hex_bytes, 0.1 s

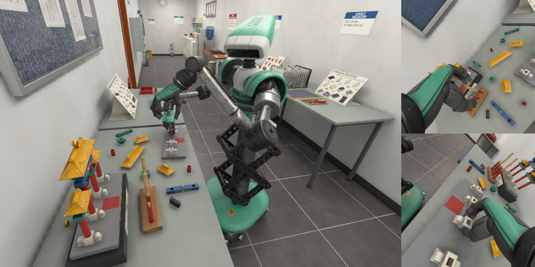R -166 612 1082, -1 100 -1, 14 0 -99, 23, tips 15 28 124, 23 66 125, 6 66 125, -10 43 56, -22 42 51. L -115 309 670, 0 100 0, 99 0 -11, 46, tips 15 -16 124, 24 -77 126, 6 -78 125, -10 -40 66, -21 -39 59. Base. Camera 672, 2 50 87, 100 -3 0

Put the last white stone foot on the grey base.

80C7F8809800800800EA480080080080080080080080080080080080080080080080080080080080080083C800800800800800800800800800800800800800800800800800800
